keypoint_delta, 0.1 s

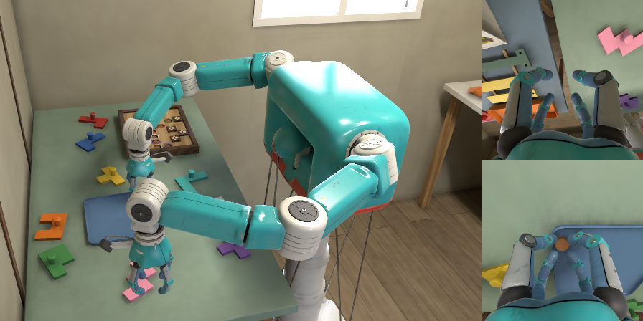R -253 967 1265, 1 100 0, -44 0 -90, 26, tips 0 -20 122, 19 0 122, 0 19 122, -19 0 122. L -141 815 749, 0 100 -1, -78 1 63, 45, tips 0 29 123, 29 0 123, 0 -29 123, -29 0 123. Base. Camera 993, 3 55 83, 100 -6 0

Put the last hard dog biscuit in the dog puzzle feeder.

R496500489501500505497500497t500499501i502500501m500502501r497500501 L500500500504500497497500503t500499500i499500500m500500500r500500500 B500500500
